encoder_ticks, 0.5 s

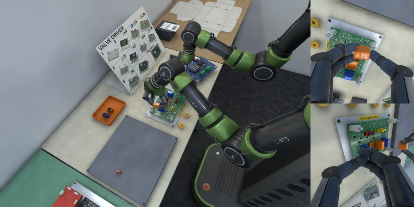R joints -3 7 104 0 -111 -86, 499 -107 71, 0 64 -77, 0 77 64, 0, tips 0 1 139, 12 1 145, -12 1 145. L joints -21 8 105 -21 -80 -149, 536 85 79, -2 1 -100, 98 21 -2, 22, tips 0 20 145, 12 -19 146, -12 -20 146. Torso joints 698. Base. Camera 283 507 766, 30 -50 -81, -88 -46 -5
2009,2127,3229,2048,790,1067,0,0,1,139,12,1,145,-12,1,145,1806,2137,3248,1811,1134,347,22,0,20,145,12,-19,146,-12,-20,146,698,0,0,2048

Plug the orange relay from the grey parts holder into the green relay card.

2009,2127,3229,2048,790,1067,0,0,-7,143,12,6,147,-12,5,147,1693,2172,3153,1828,1197,353,8,0,9,141,12,-11,144,-12,-9,142,698,0,0,2048
